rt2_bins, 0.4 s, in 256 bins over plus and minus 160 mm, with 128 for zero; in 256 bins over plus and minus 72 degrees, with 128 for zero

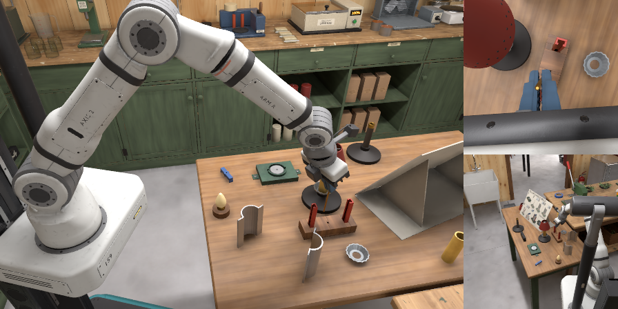R 672 228 157, 29 26 -92, 68 -73 1, 3. Base. Camera 570 -443 735, -18 78 -60, 98 22 -1

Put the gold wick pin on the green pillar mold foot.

0 69 173 139 128 126 127 255 128 128 128
